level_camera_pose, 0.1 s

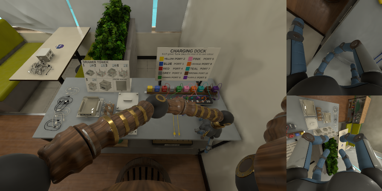R 120 76 513, -71 71 1, -49 -50 71, 56, tips 0 -38 179, 37 1 179, 0 38 179, -38 0 179. L 446 861 265, 0 100 0, -99 0 12, 9, tips 0 13 163, 122 0 175, 0 -15 163, -116 0 177. Base. Head 0 54. Camera 886, 0 81 58, 100 0 0
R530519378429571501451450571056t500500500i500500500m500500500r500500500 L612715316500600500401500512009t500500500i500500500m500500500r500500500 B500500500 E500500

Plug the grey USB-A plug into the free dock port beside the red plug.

Rm500499500 L612710316500600500401500512000t500496497m500507495
